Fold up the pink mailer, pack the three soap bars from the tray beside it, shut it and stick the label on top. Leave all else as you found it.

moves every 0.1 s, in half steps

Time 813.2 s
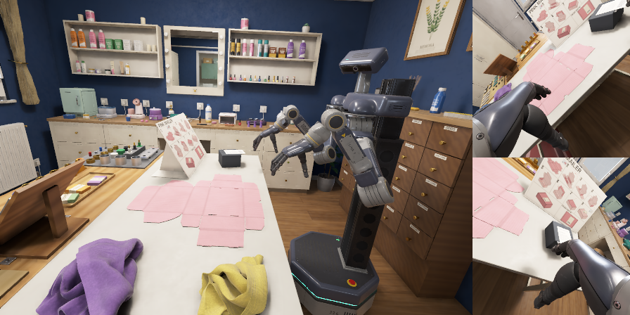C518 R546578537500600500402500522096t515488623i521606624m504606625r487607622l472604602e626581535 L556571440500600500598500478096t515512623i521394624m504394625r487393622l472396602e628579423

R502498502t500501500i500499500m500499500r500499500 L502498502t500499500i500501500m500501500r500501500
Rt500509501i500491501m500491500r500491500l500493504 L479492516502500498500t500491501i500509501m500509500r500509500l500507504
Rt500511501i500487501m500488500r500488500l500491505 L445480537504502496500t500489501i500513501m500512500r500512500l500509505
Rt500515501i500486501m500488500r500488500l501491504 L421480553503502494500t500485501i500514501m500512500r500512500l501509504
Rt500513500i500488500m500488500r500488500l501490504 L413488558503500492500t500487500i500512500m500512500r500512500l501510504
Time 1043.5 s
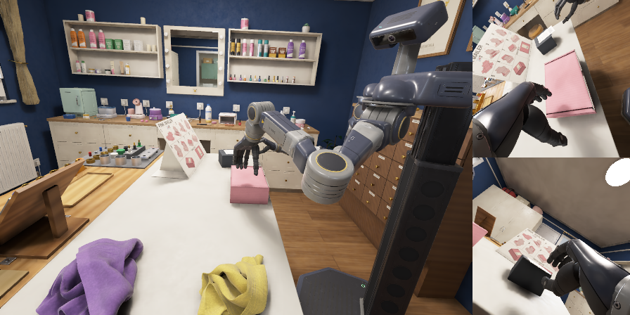C518 R533587566414546479455411489030t515524624i521569625m504569625r488570622l473572609e649583538 L518570445505599487536486408090t515506624i521401625m504401625r488400622l472401605e553540359

hold
hold
R479504494
R457508488
R448506485
R451504486
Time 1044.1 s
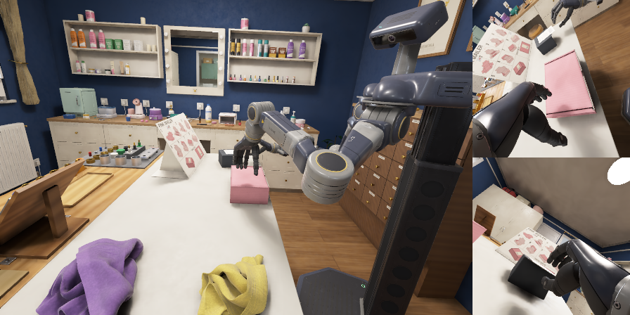C518 R525588564414546478455411489030t515524624i521569625m504569625r488570622l473572609e643581539 L518570445505599487536486408090t515506624i521401625m504401625r488400622l472401605e553540359

R463502489
R473500492
R477500494
R479498494
R488498497
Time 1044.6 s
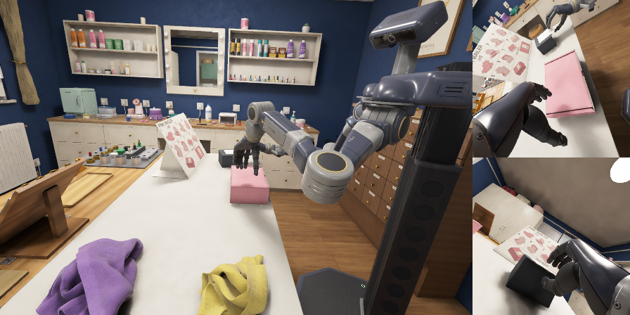C518 R516589562414546478455411489030t515524624i521569625m504569625r488570622l473572609e636579540 L518570445505599487536486408090t515506624i521401625m504401625r488400622l472401605e553540359

R498498498
hold
hold
Rt500503500i500497500m500496500r500496500l500496500
Rt500504500i500496500m500495500r500495500l500495500
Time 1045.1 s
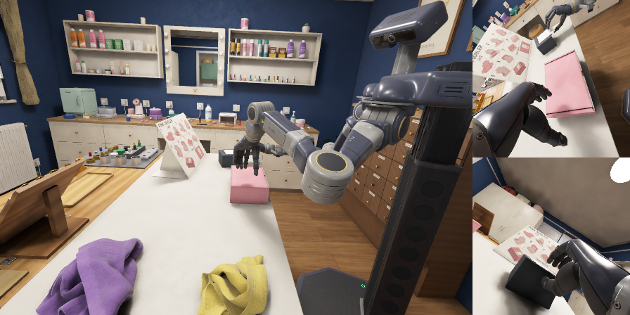C518 R516589562414546479455411489030t515524624i521569625m504569625r488570622l473572609e636579540 L518570445505599487536486408090t515506624i521401625m504401625r488400622l472401605e553540359

Ri500496500r500495500
Rt500503500i500496500m500495500r500495500l500495500
Rt500503500i500496500m500495500r500495500l500495500
Ri500496500m500495500r500495500l500495500
Rt500503500i500495500m500495500r500495500l500495500
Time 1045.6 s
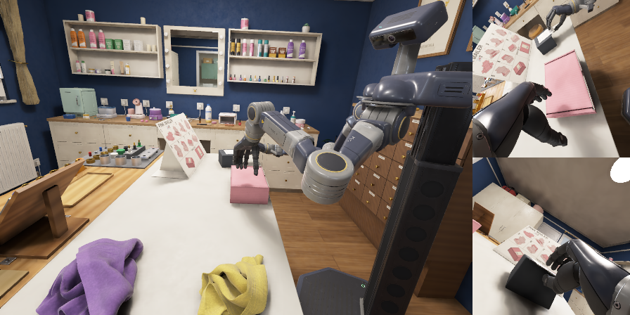C518 R516589562414546479455411489016t515530624i521562625m504560625r488561622l473563609e636579540 L518570445505599487536486408090t515506624i521401625m504401625r488400622l472401605e553540359

Rt500503500i500495500m500495500r500495500l500495500
Rt500503500i500495500m500495500r500495500l500495500
Rt500504500i500495500m500495500r500494500l500495500
Rt500504500i500495500m500495500r500495500l500495500
Rt500504500i500495500m500499500l500495500
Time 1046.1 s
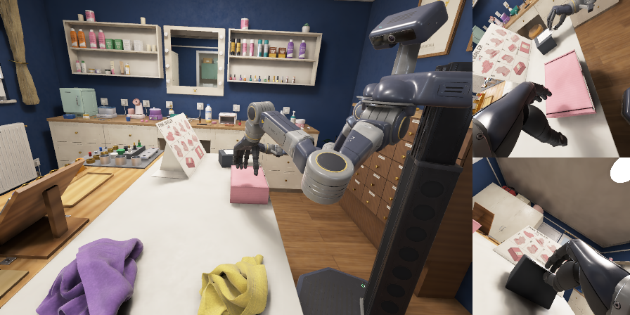C518 R516589562414546479455411489005t515534624i521555626m504554626r488553622l473557609e636579540 L518570445505599487536486408090t515506624i521401625m504401625r488400622l472401605e553540359

R502500500t500504501i500496500
Rt500504500i500499499m500501499
Rt500502499i499497499m500498499r500496499l500496500
Rt500508496i499493497m500495498r500495499
Rt501514495i499489497m500494498r500497499
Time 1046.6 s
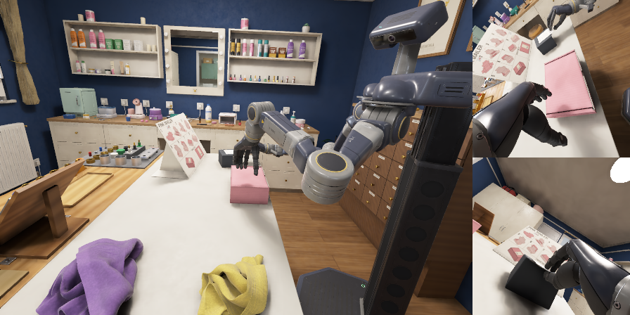C518 R516589562414546479456411489001t515537624i521553626m504553625r487550622l473550609e636579540 L518570445505599487536486408090t515506624i521401625m504401625r488400622l472401605e553540359

Rt502516494i499489496r501497498
Rr501496498
Rm501495498r501496498
Rr500497499
Rt501514495
R502500500
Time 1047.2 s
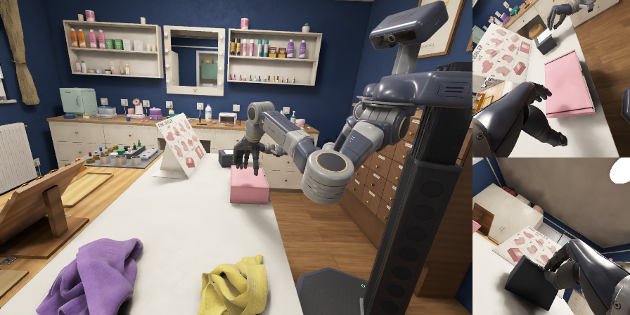C518 R516588562414545479456411488000t515539624i521552626m505552625r487550622l473549609e636579540 L518570445505599487536486408090t515506624i521401625m504401625r488400622l472401605e553540359

R498484498
R494468499
R488456497t501514495r501496498e499490514
R486454497e497488516
R486454495e493488515
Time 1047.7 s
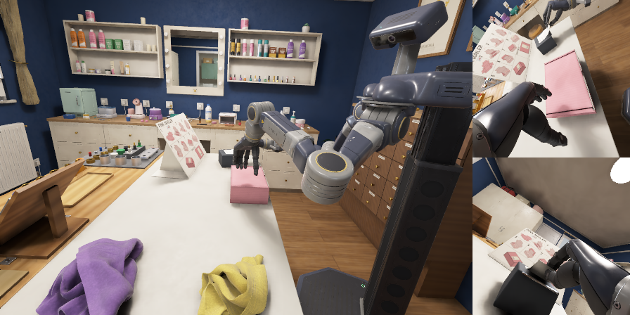C518 R514581561414546479455411489000t515541623i520551625m505551625r488547621l473549609e636578542 L518570445505599487536486408090t515506624i521401625m504401625r488400622l472401605e553540359

R484456495e491488511
R483456493e489486511
R485458493e489486513
R488456495e489486513
R492454497e493486515
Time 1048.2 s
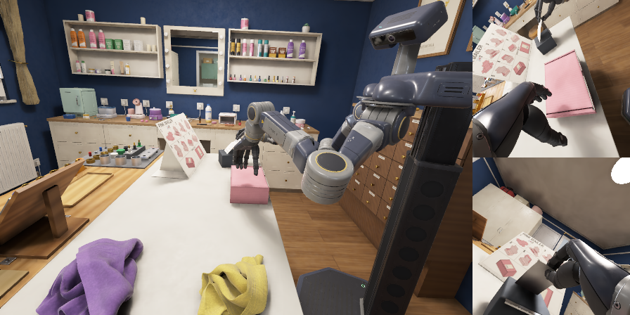C518 R509570560414546479455411489000t515541623i520551625m505552625r488546620l473549609e633574546 L518570445505599487536486408090t515506624i521401625m504401625r488400622l472401605e553540359

R510450497e509490515
R530448493500502500500e529498513
R537466464500506500500e544516494
R535490426500510500500e550532473
R530500407500512500500i500490496m500495498r500501501e545536464
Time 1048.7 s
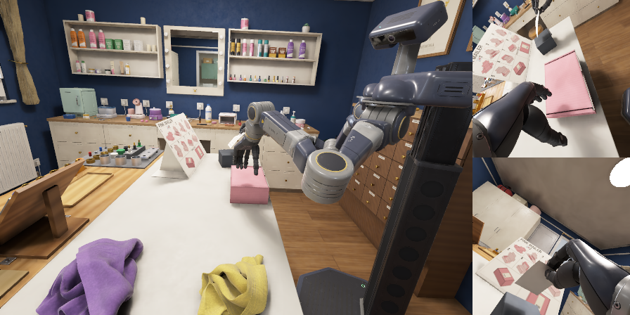C518 R514560552413547483454411490000t515541623i520551625m505552625r488546620l473549609e642576546 L518570445505599487536486408090t515506624i521401625m504401625r488400622l472401605e553540359

R525500403500512502500e537528468
R519500404500510502500
R517500404500510500500
R515498402500510500500
R517498402500510502500e494444571
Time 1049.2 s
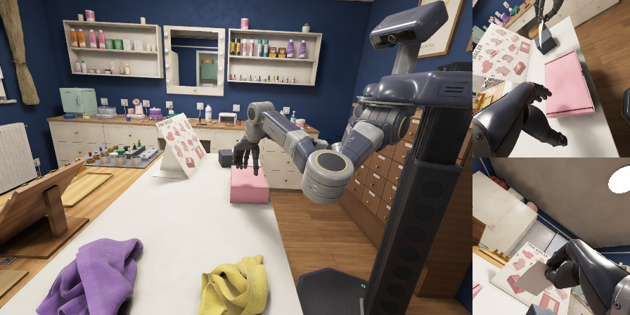C518 R519560526411546492454411495000t515541623i522551625m504552626r488547621l473549609e650577546 L518570445505599487536486408090t515506624i521401625m504401625r488400622l472401605e553540359

R517502404500510500500e475456551
R513504404500508498500
R511504403500508498500
R509504403500508500500
R507506405
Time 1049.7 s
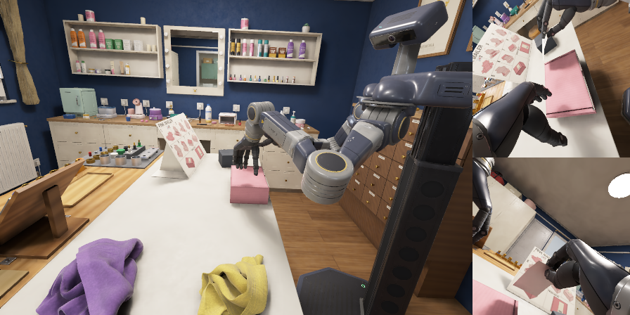C518 R522561500411546499454411499000t515541623i522551625m504552626r488547621l473549609e641574549 L518570445505599487536486408090t515506624i521401625m504401625r488400622l472401605e553540360

R506510407t502512496m500494497r500499500
R504522409
R502530417
R503520449
hold
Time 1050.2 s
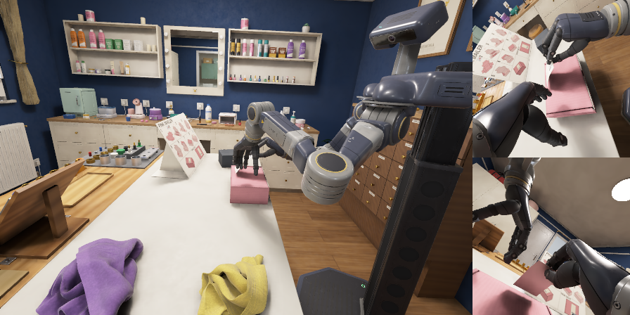C518 R523566478411546500454411499000t516540623i522551625m504551626r488547621l473549609e632580537 L518571445505599487536486408090t515506624i521401625m504401625r488400622l472401605e553540360

R502500502
R502500502500500500500
hold
R502500502
R504512502e502498502
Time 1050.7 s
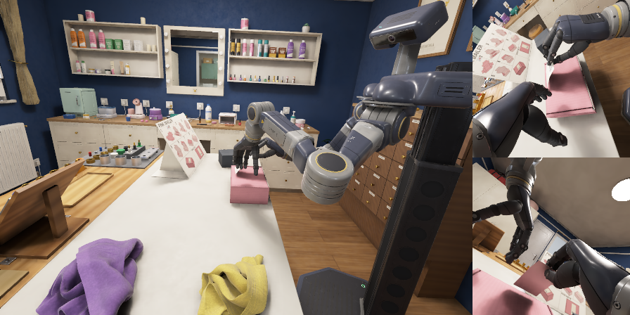C518 R523566478411546500454411499000t516540623i522551625m504551626r488547621l473549609e632580537 L518570445505599487536486408090t515506624i521401625m504401625r488400622l472401605e553540360

R508524501e508502499
R512528501e514506499
R516528501e518506498 L503500506
R520528500e520506498 L501506532
R522526502e520504500 L499514558500502500500
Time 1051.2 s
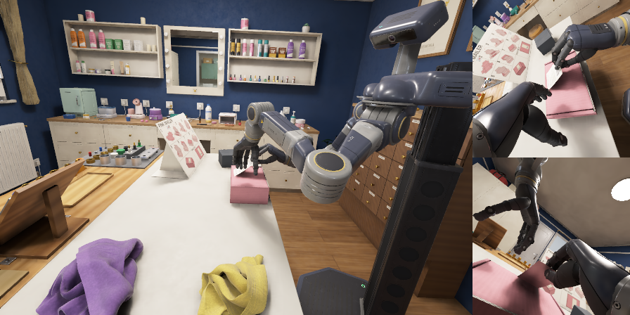C518 R526574478411546500454411499000t516540623i522551625m504551626r488547621l473549609e636581536 L518571447505599487536486408090t515506624i521401625m504401625r488400622l472401605e552540361

R520526502e516504501 L500520570500504500500
R518528502e514502501 L500524570
R516528501e510502501 L502532566
R514526501e508500501 L503534558
R510516501e504500502 L503522536
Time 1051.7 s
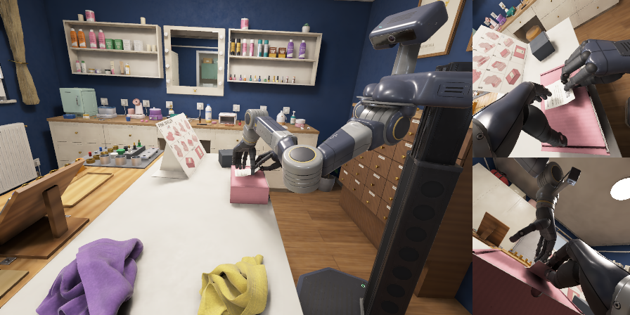C518 R530581478411546500454411499000t516540623i522551625m504551626r488547621l473549609e641582537 L518579465505599487534486407090t515506624i521401625m504401625r488400622l472401605e544542375

hold
hold
R502498500t502512495m500494496r500498499
Rt502509497i498492497m500495497r500499499 L502500500
Rt501503499i499497499m500499499r500499500 L496508500
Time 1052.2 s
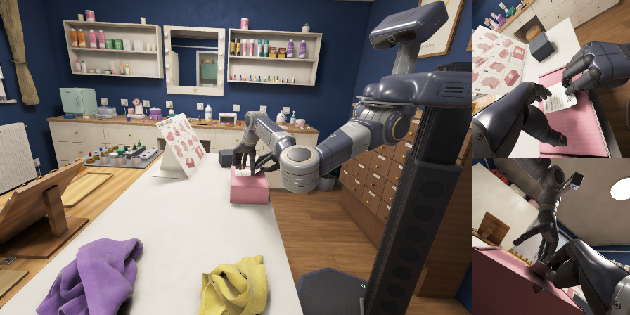C518 R530582478411546500454411499000t516540623i522551625m504551625r488546621l473549609e641582537 L518580467505599487535486407090t515506624i521401625m504401625r488400622l472401605e544542376

Rt500499500i500501500m500501500r500501500l500501500 L492516501
Rt500498500i501502500m500502500r500503500l500503500 L494516501
Rt500497500i501504500m500504500r500505500l500504500 L496512500
Rt500496500i501505500m501505500r500505500l500505500 L498508500
R506500499t500491500i500510500m501509500r500510500l500510500 L502506502
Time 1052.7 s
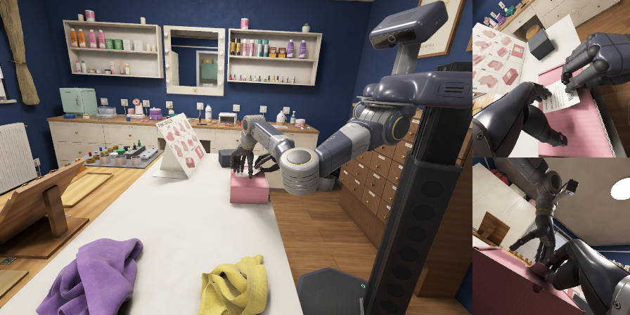C518 R530582478411546500454411499003t516537624i523554626m504555625r488551621l473553609e641582537 L516584467505599487534486407090t515506624i521401625m504401625r488400622l472401605e544544376

R518500500t499490501i499508500m500507500 L502504500
R530500501t499490501r500509501
R538500501r500506501l499505500 Lm499498500
R540502500t500496500
R542506500
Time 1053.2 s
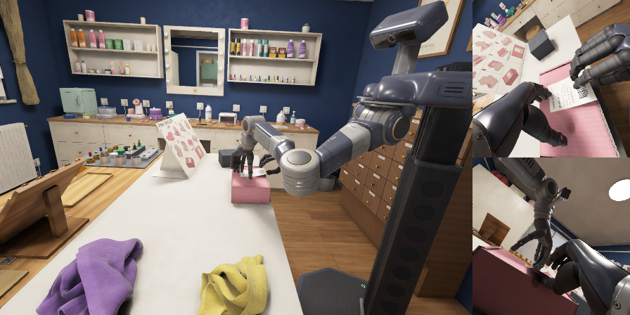C518 R537583478411546500454411499021t515527624i522562626m504562625r488562622l472564609e645581540 L516584467505599488534487407090t515506624i521401625m504401625r488400622l472401605e544544376

R542508500t500498500l500501500
R540514498 Lm499498501
R534524499
R522536500
R510546499t498488503
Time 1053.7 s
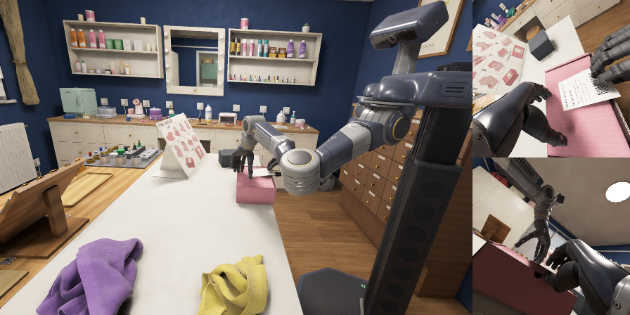C518 R546586478411545500455411500009t516538621i522562626m504562625r488563622l473565609e648579544 L516584467505599488534487407090t515506624i521401625m504400625r488400622l472401605e544544376

R498550498t498480505e489504493
R488552499t497471508e487506489
R488546499t498462510i499498500e491506491 L500504500
R490540499501500494500t498454510i499497499e495504492
Rt498449511i499495499m500496499r500496499
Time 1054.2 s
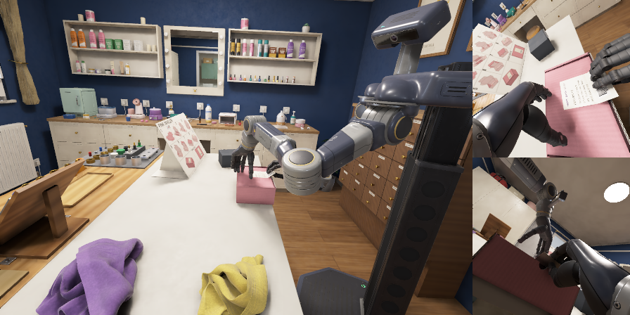C518 R546590478410543500457410500000t516556614i521566626m504565626r487566623l472566609e646579543 L516584467504599488535487407091t515506624i521401625m503399626r488400622l472401605e544544376

Rt499445511r500495498 Lm501500500
R492534501t498461512m500497499r500497499l501495500 Lm501501500
R494520501t499477510i500494499l501494500
R496504500t499484508i500492498m501496498 Lm501501500
R498488500t500486507i500491497
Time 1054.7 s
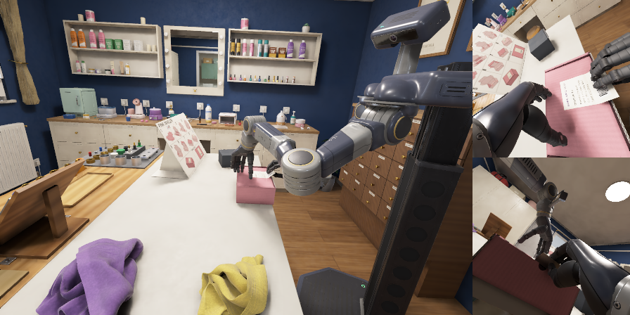C518 R546589478411545500455411500000t516554616i521564626m504564626r487565622l471560610e647579543 L516584467504599488535487407090t515506624i521401625m504400625r488400622l472401605e544545376

R500478500t500489505m500495498 Lm501501501
R502472500t500493503i500496499r500498499
R504472500t499500500i500500501m500498500l501499500
R504480500t499500500i500498499
R502492500t499497502i500499500l500498500
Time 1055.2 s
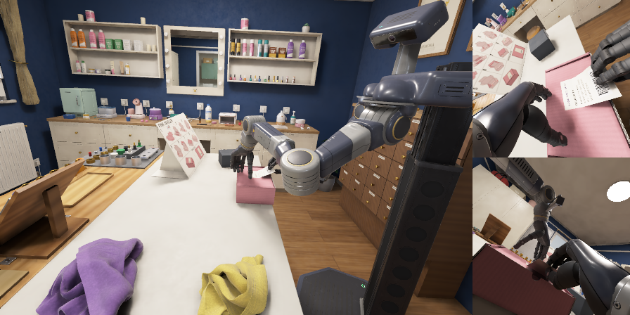C518 R546584478411546500454411499000t516544621i521558625m504559624r487562621l472559609e648579544 L516584467504599488535487407090t515506624i521401625m505401625r488400622l472401605e544544376

Rt499496502r500501500
Rt499498501i500499500 Lm499500500
Rt500498500i499500500
Rt499500500
R500502502t500502499i500499499
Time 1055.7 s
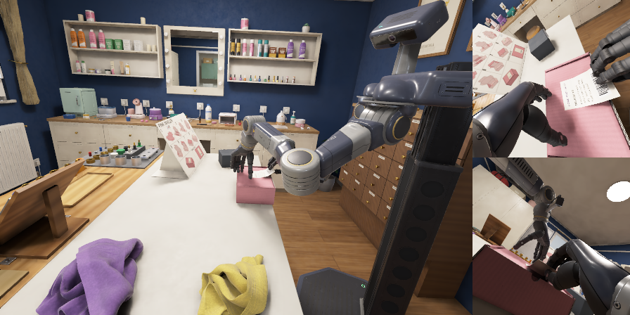C518 R546583478411546500454411500002t516541622i520557624m504559624r487563621l472558609e648579543 L516584467504599488535487407090t515506624i521401625m504401625r488400622l472401605e544544376

Rt500503499
Rt500504499i500498500m500499500
L502498500500500500500
Ri500498500
Ri500496499m500499500l500499500
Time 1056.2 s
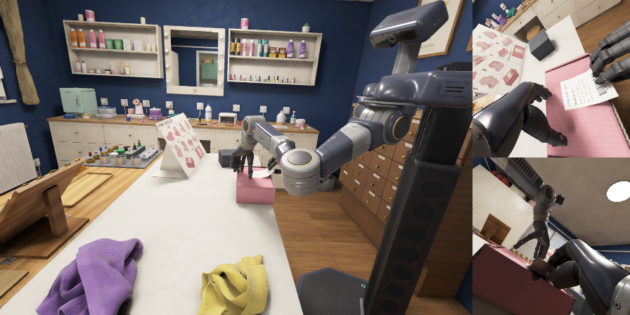C518 R546584478411546500454411500000t517543622i521556625m504558624r487563621l472558609e648579544 L516584467504599488535488407090t515506624i521401625m504401625r488400622l472401605e544544376

Rt499503499m500498500
Rl501498500
Rt500504499
Rt500506498i500495498
Rm500499499 L502500500
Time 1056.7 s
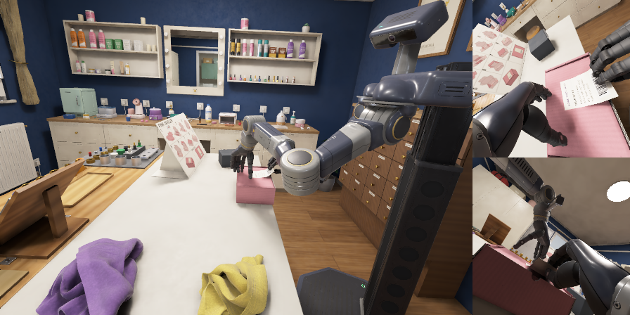C518 R546584478411546500454411500000t516543622i521555625m504557624r487563621l473555609e648579544 L516584467505599488535487407090t515506624i521401625m504401625r488400622l472401605e544544376

Rt500506498i500494498m500498499
hold
Rt500506498
Rl500499500
Rt500507498
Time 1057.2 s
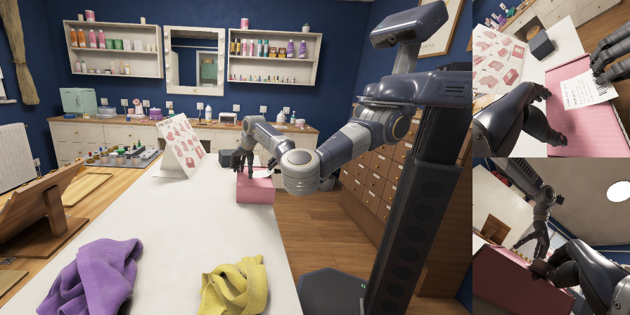C518 R546584478411546500454411500000t517544622i521555625m504556624r487563621l473555609e648579544 L516584467504599488535487407090t515506624i521401625m504401625r488400622l472401605e544544376

Ri499494498
Rm500498500
R504498500i499493497
Rt500507497l500499500
Rm500497499
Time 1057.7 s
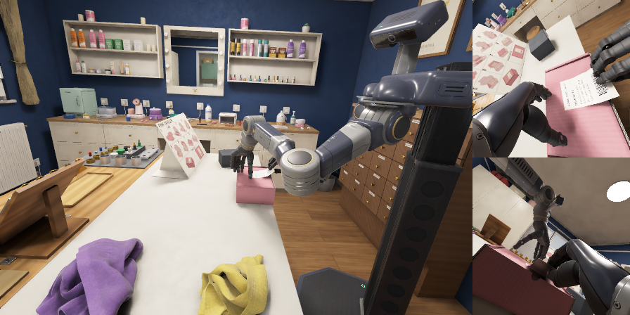C518 R546584478411546500454411500000t516544622i521555624m504556625r487563621l473554609e648579544 L516584467504599488535487407090t515506624i521401625m504401625r488400622l472401605e544544376

hold
hold
R494490499500502498500 L511486491498502500500
R486480497500504498500 L522472480498504500500m501500500
R484478497 L527472469498504500500
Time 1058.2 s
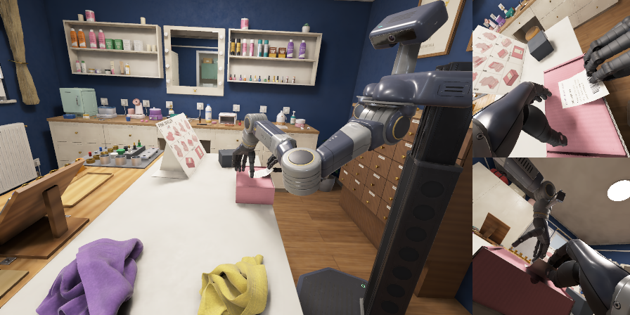C518 R544582478412547501453412500000t516544622i520555624m504556625r487563621l473553609e648580542 L518581465504599487533487407090t515506624i521401625m504401625r488400622l472401605e545543374

R484480499 L529480463m500499500
R482480500498500500500 L529488463m499500500
R480482500 L529492461
R478484502 L528494459e525500464
R480484502 L527496461
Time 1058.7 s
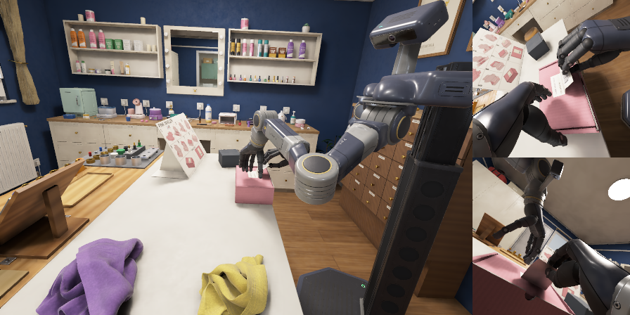C518 R539577478412547501453412501000t516544622i520555624m504556625r487563621l473553609e647582538 L524578456504599487532486406090t515506624i521401625m504400625r488400622l472401605e551544365

R490490501 L518498476
hold
R502498502
hold
L502500500
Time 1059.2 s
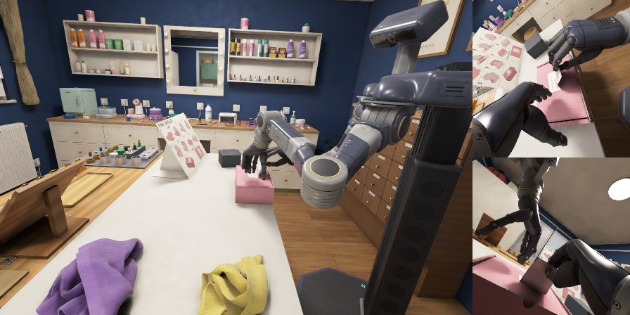C518 R537576478412547501453412501000t516544622i520555624m504556625r487563621l473553609e646583537 L527578452504599487532486406090t515506624i521401625m504400625r488400622l472401605e553544362

L508508499
L512516499500498500500
L512520499
L508520501
L506518501
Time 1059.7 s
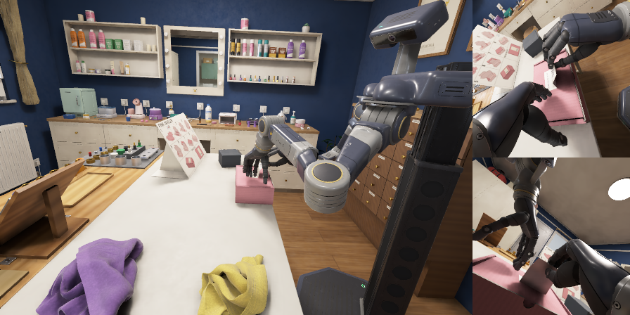C518 R537576478412547501453412501000t516544622i520555624m504556625r487563621l473553609e646583537 L529581451505599487533486407090t515506624i521401625m504400625r488400622l472401605e555547361

L504514500
L502512500
L502510502
R502494500 L502508500
R500488500
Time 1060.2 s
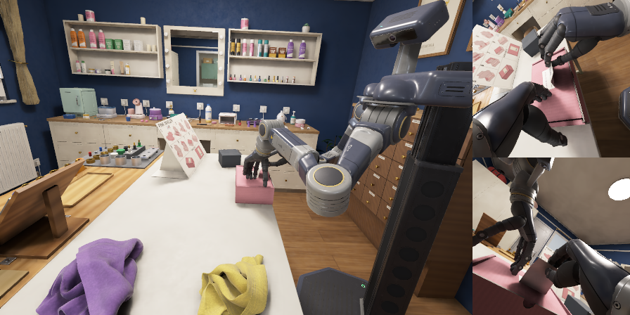C518 R537575478412547501453412501000t516543622i520555624m504556625r487563621l473553609e646583537 L529584452504599488533487407089t515506624i521401625m503402625r488400622l472401605e556549361

R500486500500498500500 Lm501498501
R500484500
R502484500t501511496i500494498m500499499
R502490498
Lm500497501
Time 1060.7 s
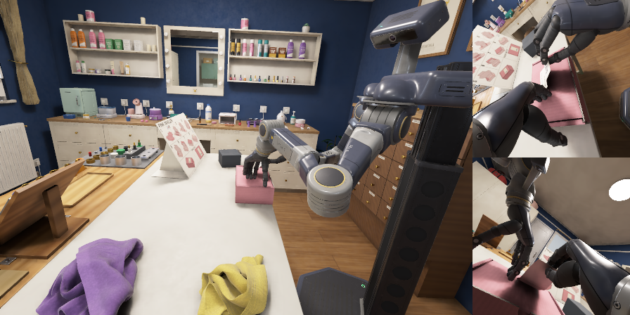C518 R536572478412547501453412501000t516544622i521554624m504556625r487563621l473553609e645583536 L529584451503599488533487407089t515506624i521401625m504402625r488400622l472401605e556549361

R500498500t501508497
hold
hold
L499494494
R500498500 L495482486m501496501
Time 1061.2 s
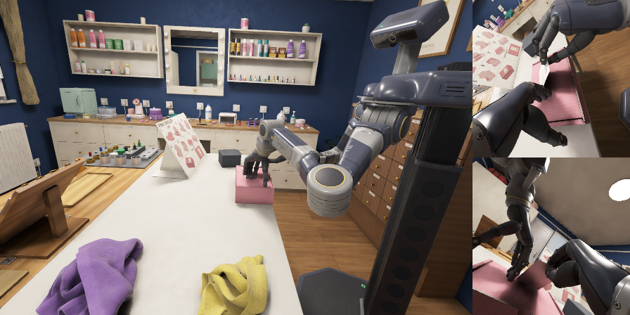C518 R536572478412547501453412501000t516544622i521554624m504556625r487563621l473553609e645583536 L529584451504599488533487407090t515506624i521401625m504400626r488400622l472401605e556549361

R491492493 L486474483m500499500
R485488485500504500500 L482474484m500501499e493476493
R480498482 L478482482m500502499
R482508484500504502500 L476488484
R495514490 L485492491
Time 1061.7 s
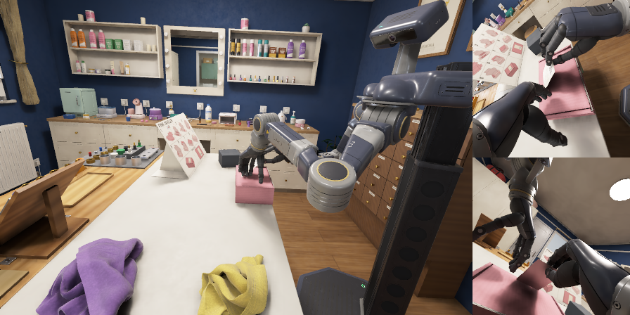C518 R531572474412547503453412502000t516544622i521554624m504556625r487563621l473553609e642586530 L523579446504599487533486407090t515506624i521401625m504400625r488400622l472401605e556545359

R510518497
R516520503
R518520502 L503498506
R516522501 L500500522
R512524501 L498500542
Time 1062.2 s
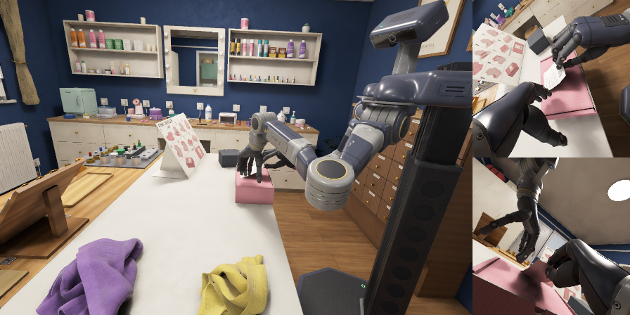C518 R534577474412547503454411502000t516544622i521554624m504556625r487563621l473553609e645586531 L522578447504599487533486407090t515506624i521401625m504400625r488400622l472401605e554544361

R508526501 L497500553
R506524501 L499500552
R506514501 L503506550
L506510546
L507508528
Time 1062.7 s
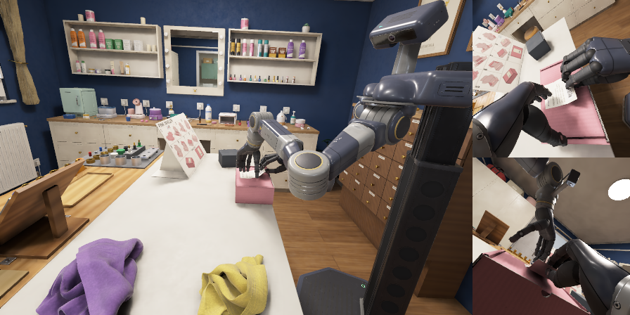C518 R536582474412547503453412502000t516544622i521554624m504556625r487563621l473553609e645585532 L522580461505599486533486407090t515506624i521401625m504400625r488400622l472401605e547544371

Rt502509497i499493498m500499500 L505504510
hold
hold
L502508500e500498498
L504516502
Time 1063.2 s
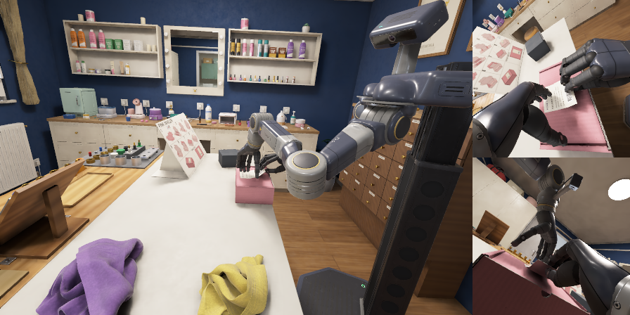C518 R536582474412547503453412502000t516544623i520554625m504557625r487563621l473553609e645585532 L522582463505599487533486407090t515506624i521401625m504400625r488400622l472401605e547544372

L504516502
L502514502
L502512500
L502514500
Lm499499501
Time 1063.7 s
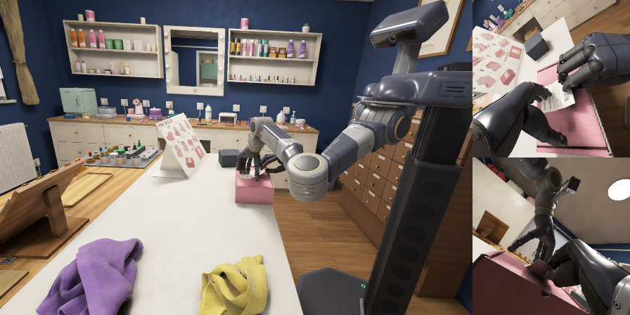C518 R536582474412547503453412502000t516543623i520554625m504556625r487563621l473553609e645585532 L522584463504599488533487406089t515506624i521401625m504402624r488400622l472401605e547546371

hold
Rt502510496i500492497m500498500l500499500 Lm499497502
hold
hold
Rt501505498i500496499m500499500 L502512496m500495501
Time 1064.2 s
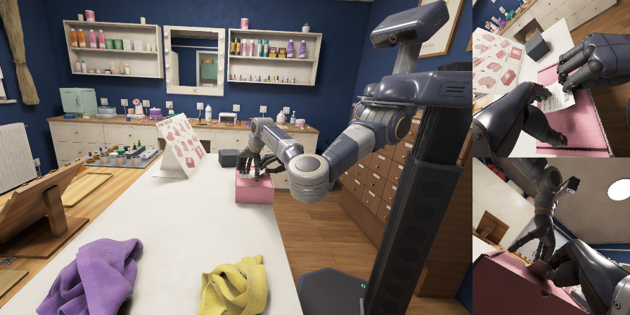C518 R536582474412547503453412502000t516543623i520554625m504556625r487563621l473553609e645585532 L522584463503599489533488406089t515506624i521401625m504403625r488400622l472401605e548546371

Rt499500500i499500500m500501500l500501500
Rt500499500i500502500m500502500r500502500l500502500 Lm499494501
Rt500497500i500503500m500504500r500503500l500504500
Rt500496500i500504500m500505500r500505500l500505500
Rt500490501i500507500m500507500r500507500l500508500 Lm499494501
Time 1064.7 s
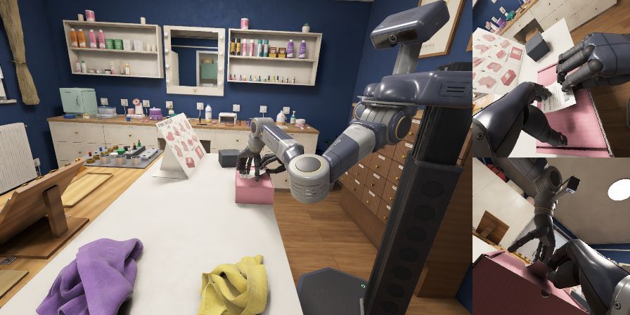C518 R536582474412547503453412502001t516541623i520557625m504559625r487565621l473555609e645585532 L522584463503599489533489406089t515506624i521401625m504402625r488400622l472401605e548546371

Rt500488501i500507500m500505500r500504500l500507500 Lm499493501
Rt499488501i501505500r500500501l500507500
Rt499491500r500496501l500506500
Rt499494500r500495500 L502512498m499492501
Rr500496500
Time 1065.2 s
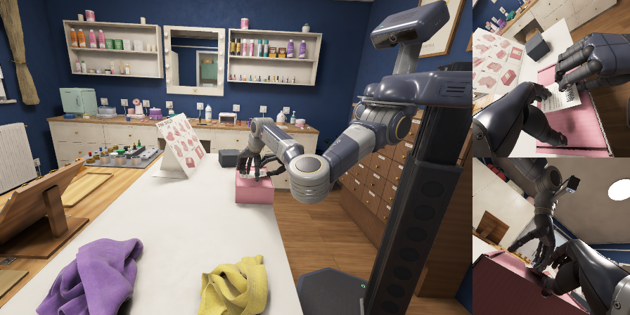C518 R536582474412547503453412502024t515525624i521564625m504564625r487567622l472567609e645585532 L522584463503599489533489406089t515506624i521401625m504402625r488400622l472401605e548546371

hold
Rt500501500 Lm500491501
Rt500502500
Rt500503500
R504496500t500503500
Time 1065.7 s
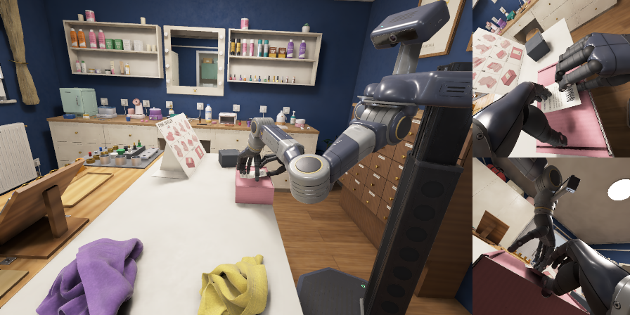C518 R536582474412547503453412502024t515525624i521564625m504564625r487565622l472567609e645585532 L522584463503599489533489406089t515506624i521401625m504402626r488400622l472401605e548546371

R512492501t500503500 Lm499491501
R520490500 Lm499490500
R526492500t499503500
R530492497
R530496501
